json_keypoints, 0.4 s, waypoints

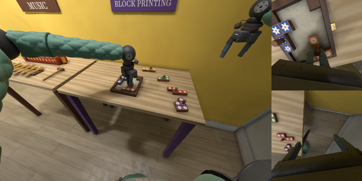R 616 -640 245, 0 0 -100, 0 -100 0, 110. L 658 -30 55, 0 0 -100, -81 -58 0, 17. Camera 144 -14 441, 75 -9 -66, -12 -99 0
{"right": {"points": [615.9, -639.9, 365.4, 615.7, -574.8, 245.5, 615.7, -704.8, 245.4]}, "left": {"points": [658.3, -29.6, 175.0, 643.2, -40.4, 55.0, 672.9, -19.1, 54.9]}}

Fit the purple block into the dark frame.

{"right": {"points": [615.5, -639.9, 365.5, 615.4, -575.0, 245.5, 615.3, -705.0, 245.5]}, "left": {"points": [658.2, -29.7, 175.9, 637.7, -44.3, 56.0, 678.0, -15.3, 55.9]}}
